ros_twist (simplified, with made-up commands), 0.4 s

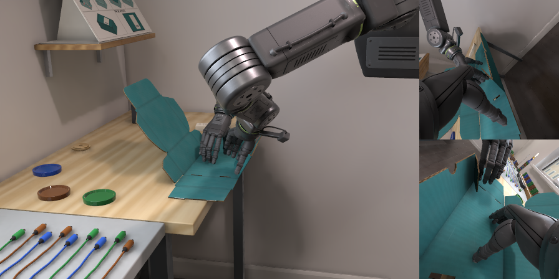R 500 -80 793, 6 2 -100, 6 100 2, 78, tips 11 -6 104, 17 87 105, 3 81 105, -10 90 102, -23 87 86. L 400 54 825, 35 6 -94, -32 94 -6, 81, tips 12 11 103, 17 -86 105, 3 -90 105, -11 -90 102, -23 -87 86. Base. Camera 20 1153 1221, 37 -89 -28, -93 -37 -3

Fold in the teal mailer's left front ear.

right_twist: {linear: {x: 0.000, y: 0.000, z: 0.000}, angular: {x: 0.00, y: 0.00, z: 0.00}}
right_gripper: {position: 0.080}
right_thumb: {thumb_x: 0.000, thumb_y: 0.000, thumb_z: 0.000}
right_index: {index_x: 0.000, index_y: 0.000, index_z: 0.000}
right_middle: {middle_x: 0.000, middle_y: 0.000, middle_z: 0.000}
right_ring: {ring_x: 0.000, ring_y: 0.000, ring_z: 0.000}
right_little: {little_x: 0.000, little_y: 0.000, little_z: 0.000}
left_twist: {linear: {x: -0.007, y: -0.008, z: -0.004}, angular: {x: 0.01, y: -0.01, z: -0.02}}
left_gripper: {position: 0.081}
left_thumb: {thumb_x: 0.000, thumb_y: 0.000, thumb_z: 0.000}
left_index: {index_x: 0.000, index_y: -0.005, index_z: -0.003}
left_middle: {middle_x: 0.000, middle_y: 0.003, middle_z: 0.000}
left_ring: {ring_x: 0.000, ring_y: 0.000, ring_z: 0.000}
left_little: {little_x: 0.000, little_y: 0.000, little_z: 0.000}
cmd_vel: {linear: {x: 0.000, y: 0.000}, angular: {z: 0.000}}
